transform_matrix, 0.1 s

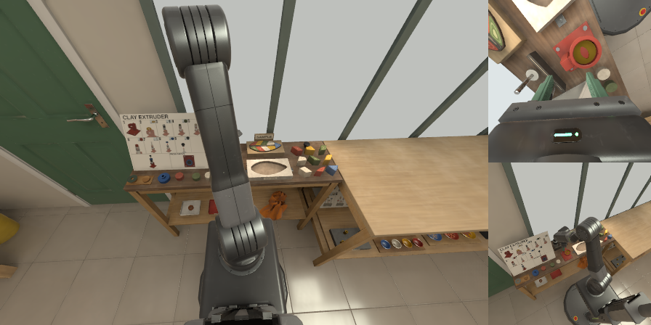R 502 68 131, 0 0 -100, -87 49 0, 65. Base. Camera -91 -3 717, 66 -3 -75, -4 -100 0
matrix: -0.489 -0.872 0.003 0.502 -0.872 0.489 -0.002 0.068 0.000 -0.004 -1.000 0.131; gripper: 0.065
base: 0.000 0.000 0.000

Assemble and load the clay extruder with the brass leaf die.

matrix: -0.272 -0.962 0.002 0.552 -0.962 0.272 -0.002 0.082 0.001 -0.003 -1.000 0.139
